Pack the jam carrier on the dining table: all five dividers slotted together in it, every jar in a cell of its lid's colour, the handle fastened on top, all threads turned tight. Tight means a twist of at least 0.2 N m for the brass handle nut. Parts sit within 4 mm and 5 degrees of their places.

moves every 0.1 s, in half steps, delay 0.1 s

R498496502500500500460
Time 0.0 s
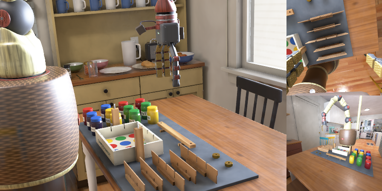C515 R517559513500600500519500402132e447413531

R494496509500504500460
R488496522500510500460
R476498545500522500500
R466498565500532500500
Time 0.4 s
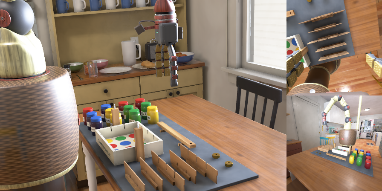C515 R516559516500600500514500401129e447412532

R463502575500536500460
R465510571500538500460
R472524558500540500460
R478538545502542500460
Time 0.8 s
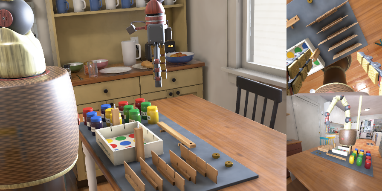C515 R509561530500600499487499401097e443410538

R485556528502542500460
R489570514502540500460
R493580505500540498460
R496584501500540498461
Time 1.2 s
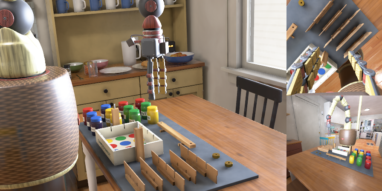C515 R506574536499600499459499409060e449415540

R498586500500540498500
R498586500500542498500
R496586499500542498500
R496586499500540498500
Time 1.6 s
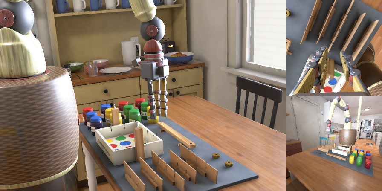C515 R506593536500600499434499425026e462426540

R498588500500540498500
R498586500500540498500
R496580499500538500500
R498566500500532500500
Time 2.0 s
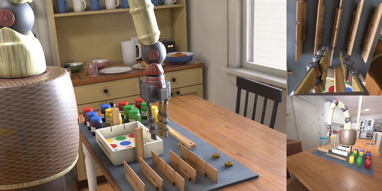C515 R506612536500600500415500447026e473440539

R498548500500524498500
R498528500500514498500
R496512499500508498500
R498502500
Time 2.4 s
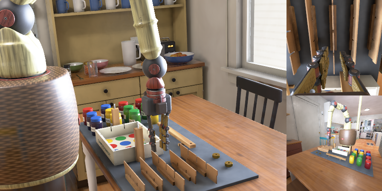C515 R506621536500600500408500461026e479450538

hold
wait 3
R498496500
R496494499
hold
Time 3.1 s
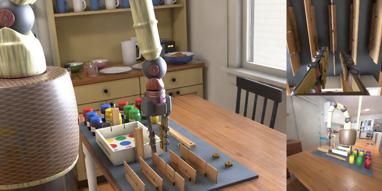C515 R506622536500600500408500462026e479451538

hold
hold
R504504487
R513510472
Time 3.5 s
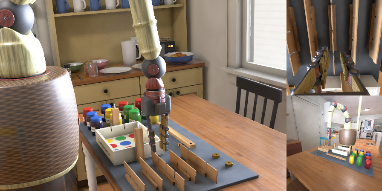C515 R506621536500600500408500462026e479450538

R520518453
R524526445
R518538454
R511544473
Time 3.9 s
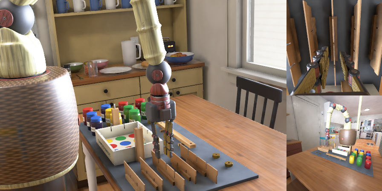C515 R510625528500600500408500462026e481455532

R502538490
R500524498
R498510502
hold
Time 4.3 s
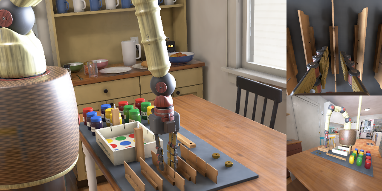C515 R512634524500600500408500462026e485463529

hold
R498496502498502500474
hold
R498498502500500500500
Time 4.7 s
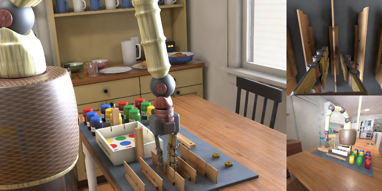C515 R512634524500600500407500462026e485463529

R498498500
hold
hold
hold
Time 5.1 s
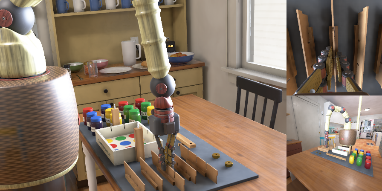C515 R512634524500600500408500462004e485463529

hold
hold
hold
R498486502
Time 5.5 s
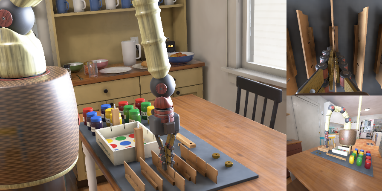C515 R512634524500600500407500462002e485463529

R498472502
R500454502
R498442502
R498432500
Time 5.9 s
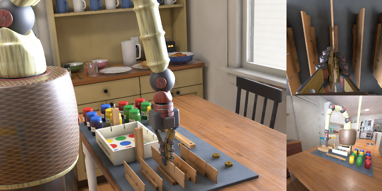C515 R512628524500600500407500462002e483459529

R498430500
R498432502
R498438502
R498452502
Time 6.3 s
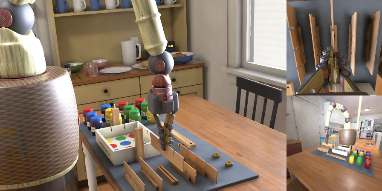C515 R512615524500600500407500462002e477448530

R498468500
R500484500
hold
hold
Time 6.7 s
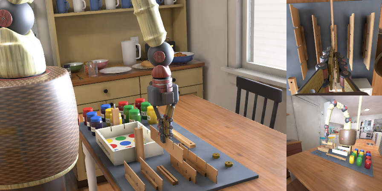C515 R512609524500600500407500462002e474442531

hold
R496478501
R493456507
R484430522
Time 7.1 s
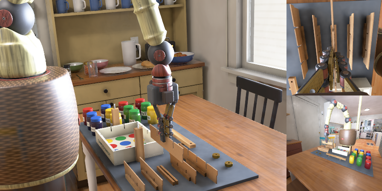C515 R512607524500600500407500462002e473441531

R471420540502500500500
R455428561
R441448579
R433472590502500502500
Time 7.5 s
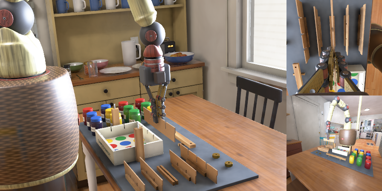C515 R505593533501600500407501462002e463429536

R433488594
R430498595
R430500595
R431498593504498503500
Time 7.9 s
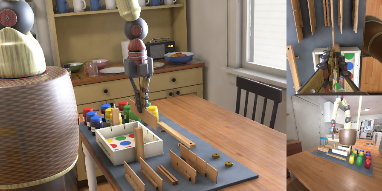C515 R492590553500600500407500462002e456423548

R431500593
R431506593
R431516592e492512568
R439538583504500501500e506530568
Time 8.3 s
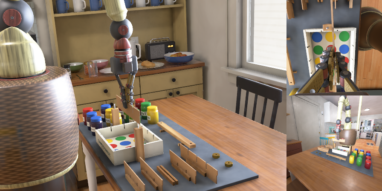C515 R478591572500600501408500461002e450422561

R449560570
R463580546504500503500
R479584527
R488574510
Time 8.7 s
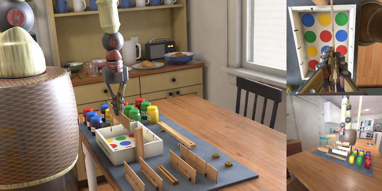C515 R469605586499600501408499461002e453430575

R494556501
R496538499
R498524498
hold
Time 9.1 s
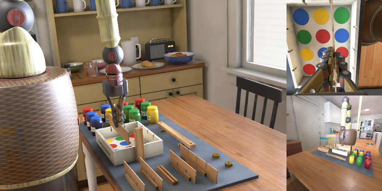C515 R468616587499600502408500461002e453443576

R498502498
hold
hold
hold
hold
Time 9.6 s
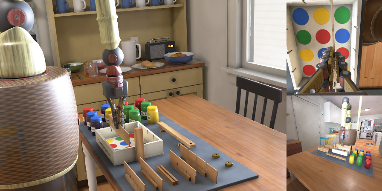C515 R468617587499600503408500461002e452445576

hold
R499498496
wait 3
R498496500
R499496504502502500500
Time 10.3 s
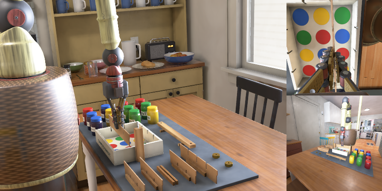C515 R468617586499600503408500461002e453445576

R501498504
R500500502
R500504500
R500506498
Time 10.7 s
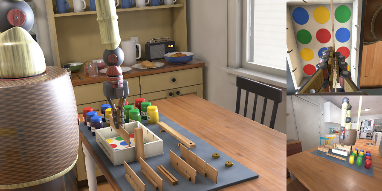C515 R468618587498600503407500462002e452445576

R498508498
R496508497
R498508498
R500508498
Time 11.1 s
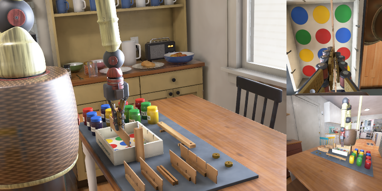C515 R468620587498600503407500462002e452448576

R498508498
R496508499
R498506500
R496508499
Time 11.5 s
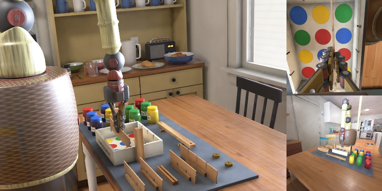C515 R468622587499600503407500462002e452450576

R498508498
R499508496
R501506496498500498500
R497506495496500497500
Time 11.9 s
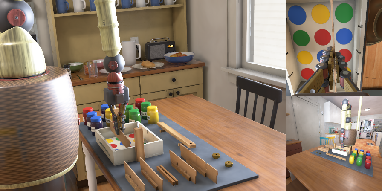C515 R468624587499600503407500462002e452452576

R496508497496500497500
R496508497496500499500
R498506500
R498506500
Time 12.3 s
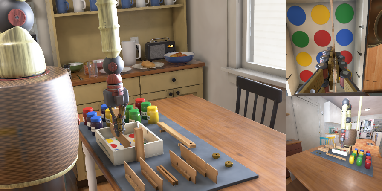C515 R468626588500600500408500462002e456453581

R498506498
R496506497
R496508497
R496510497
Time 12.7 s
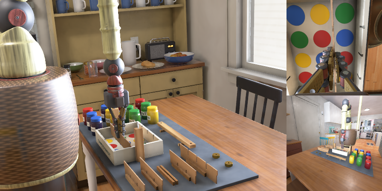C515 R468628588500600500407500462002e457455581

R496510497
R496508497
R496508497
R498508498
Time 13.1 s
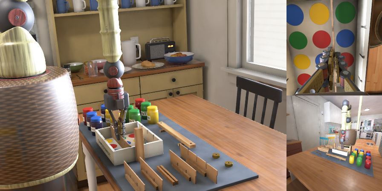C515 R468630588500600500407500462002e457457582

hold
R498500498
hold
hold
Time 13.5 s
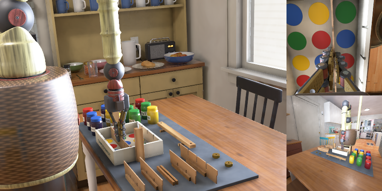C515 R468632588500600500407500462002e457459582

R496498497500500500510
hold
hold
hold
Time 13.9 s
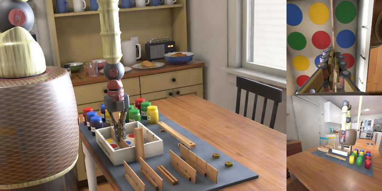C515 R468632588500600500407500462002e458459582

hold
hold
hold
hold
